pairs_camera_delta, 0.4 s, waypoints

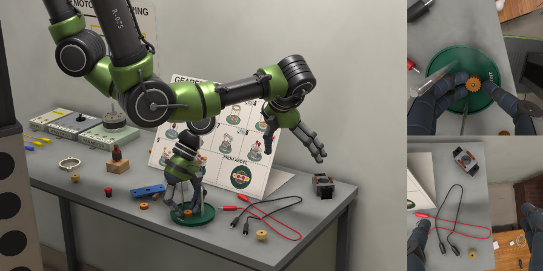R 220 41 1603, 33 79 52, 79 8 -61, 126, tips 0 -75 146, 12 74 147, -12 74 147. L -44 189 1670, 10 93 36, -86 26 -43, 19, tips 0 18 145, 12 -17 146, -12 -17 146. Base. Camera 855, -4 -92 -39

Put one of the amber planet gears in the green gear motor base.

R: position x=+0 y=+0 z=+0 | L: position x=+0 y=-5 z=-2 grip=+1 thumb thumb_x=+0 thumb_y=+1 thumb_z=+0 index index_x=+0 index_y=+0 index_z=+0 middle middle_x=+0 middle_y=-1 middle_z=+0 | base forward=+0 left=+0 turn_left=+0.0
